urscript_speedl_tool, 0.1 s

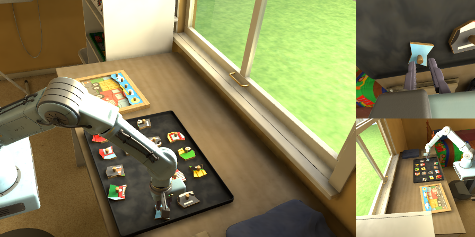R 5 880 677, 0 100 0, 92 0 39, 25. Base. Camera 1689, 4 61 79, 100 -7 0

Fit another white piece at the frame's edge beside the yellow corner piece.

speedl(in_tool([0.007, 0.000, 0.054, 0.00, 0.00, 0.00]), a=5)
rq_move(167)
set_base([0.000, 0.000, 0.00])
